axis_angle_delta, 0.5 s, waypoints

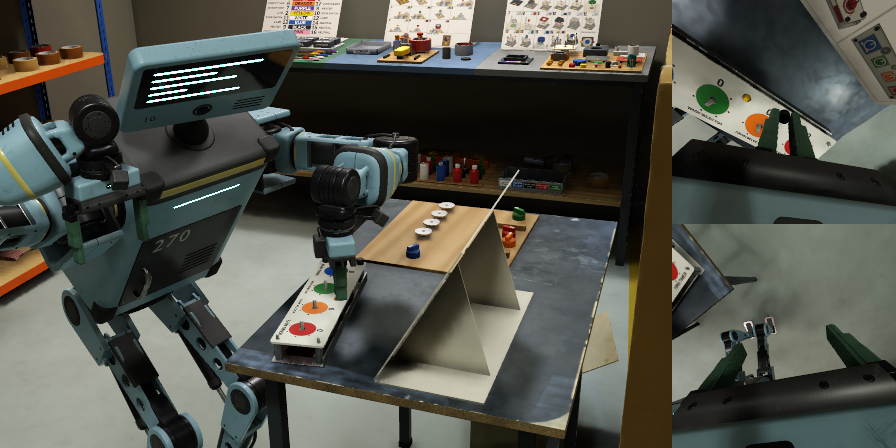R 337 -317 264, 0 -1 -100, 0 -100 1, 109. L 510 39 92, 0 1 -100, 77 -64 0, 15. Base. Camera 1451 -956 776, -64 67 -37, 74 68 -4

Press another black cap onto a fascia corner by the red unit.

right position: 0.0 0.0 0.0; rotation: 0.94 -0.34 0.00 0.1
left position: 3.7 -9.8 -0.2; rotation: -0.15 -0.24 -0.96 1.9; gripper: 0.0
base: 0.0 0.0 0.0
